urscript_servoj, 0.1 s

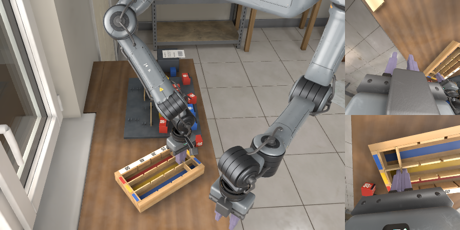R joints 52 14 -124 81 -41 -30 -101, 266 -83 38, 0 0 -100, 97 -24 0, 3. L joints 5 -2 1 91 -21 -97 20, 460 213 204, 0 0 -100, 0 -100 0, 30. Torso joints 623. Base. Camera 895 374 946, -59 -46 -66, -63 78 1
servoj([0.9102, 0.2384, -2.1717, 1.4055, -0.7110, -0.5176, -1.7613]) # right
rq_move(247) # right
servoj([0.0920, -0.0398, 0.0235, 1.5953, -0.3660, -1.6934, 0.3464]) # left
rq_move(173) # left
set_torso([0.623])
set_base([0.000, 0.000, 0.0000])

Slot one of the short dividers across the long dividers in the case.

servoj([0.9088, 0.2377, -2.1728, 1.4027, -0.7083, -0.5170, -1.7634]) # right
rq_move(219) # right
servoj([0.0917, -0.0395, 0.0231, 1.5962, -0.3660, -1.6938, 0.3467]) # left
set_base([0.000, 0.000, -0.0001])
